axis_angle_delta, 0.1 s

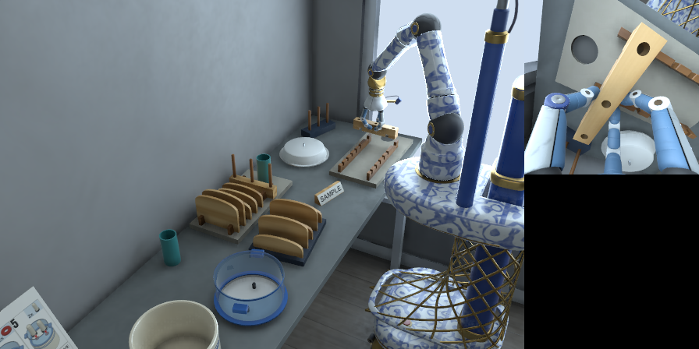R 398 -284 112, 0 -5 -100, 9 99 -5, 27, tips 0 -28 147, 13 13 143, -13 13 143. Base. Camera -246 1604 1133, 46 -71 -54, -86 -51 -5

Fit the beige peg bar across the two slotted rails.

position: -2.0 1.0 -0.4; rotation: 0.00 0.00 1.00 3.5; gripper: 1.2; thumb: 0.0 1.5 -0.5; index: -0.5 -0.8 -0.4; middle: 0.5 -0.8 -0.4
